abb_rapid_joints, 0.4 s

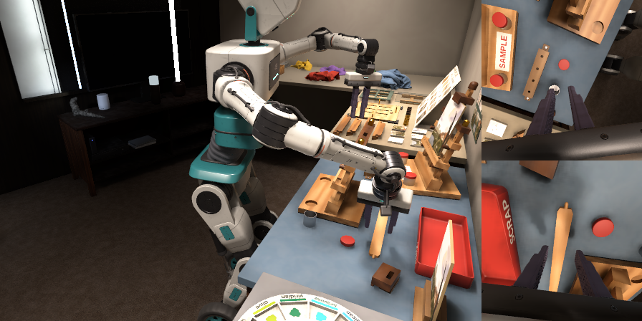R joints 85 57 -107 79 115 -57 -67, 520 -305 55, 8 39 -92, -98 21 1, 52. L joints 105 47 -99 103 102 -89 -16, 452 208 224, -2 -4 -100, -95 -32 3, 26. Torso joints 350. Base. Camera 353 -1219 669, -24 87 -43, 97 26 -1
T_ROB_R: MoveAbsJ [85.3,57.2,-107.4,79.1,114.9,-57.4,-66.9], vmax, fine, tool0;
T_ROB_R: g_MoveTo 51.6;
T_ROB_L: MoveAbsJ [105.0,46.7,-98.5,103.0,102.5,-89.0,-15.6], vmax, fine, tool0;
T_ROB_L: g_MoveTo 25.7;
Set_torso [350.4];
Set_base [0.0,0.0,0.0];

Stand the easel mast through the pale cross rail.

T_ROB_R: MoveAbsJ [83.6,56.4,-106.9,77.4,115.7,-56.4,-68.8], vmax, fine, tool0;
T_ROB_L: MoveAbsJ [105.6,52.3,-101.8,107.0,99.2,-87.8,-18.0], vmax, fine, tool0;
Set_base [-0.1,0.0,0.0];
